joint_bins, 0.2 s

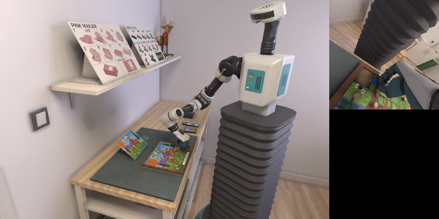R joints -12 36 109 71 -103 -103, 234 -307 55, 1 -1 -100, -48 88 -1, 3, tips 15 36 125, 24 53 125, 7 56 126, -10 42 59, -21 40 54. Torso joints 431. Base. Camera 1061 451 742, -62 -70 -36, -75 66 1

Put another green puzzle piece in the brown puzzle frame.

129 127 126 126 128 126 0 128 128 128 128 128 128 128 128 128 128 128 128 128 128 128 128 128 128 128
